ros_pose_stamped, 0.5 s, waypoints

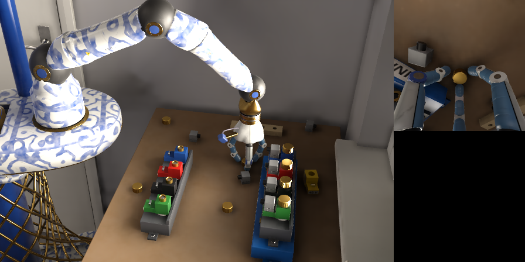R 595 -98 836, 0 0 -100, 15 99 0, 40, tips 0 -28 146, 24 14 147, -24 14 146. Base. Camera 301 -1218 1758, 10 81 -58, 99 -13 0
pose: {position: {x: 0.5947, y: -0.0984, z: 0.8358}, orientation: {x: 0.075, y: 0.997, z: 0.000, w: 0.002}}
gripper: {position: 0.0398}
thumb: {thumb_x: 0.0000, thumb_y: -0.0282, thumb_z: 0.1465}
index: {index_x: 0.0237, index_y: 0.0140, index_z: 0.1468}
middle: {middle_x: -0.0240, middle_y: 0.0143, middle_z: 0.1462}
base: {forward: 0.0000, left: 0.0000, turn_left: 0.000}

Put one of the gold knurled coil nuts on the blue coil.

pose: {position: {x: 0.5943, y: -0.0983, z: 0.8364}, orientation: {x: 0.075, y: 0.997, z: -0.001, w: 0.002}}
gripper: {position: 0.0297}
thumb: {thumb_x: 0.0000, thumb_y: -0.0223, thumb_z: 0.1465}
index: {index_x: 0.0178, index_y: 0.0104, index_z: 0.1464}
middle: {middle_x: -0.0210, middle_y: 0.0123, middle_z: 0.1462}
base: {forward: -0.0001, left: 0.0001, turn_left: 0.000}
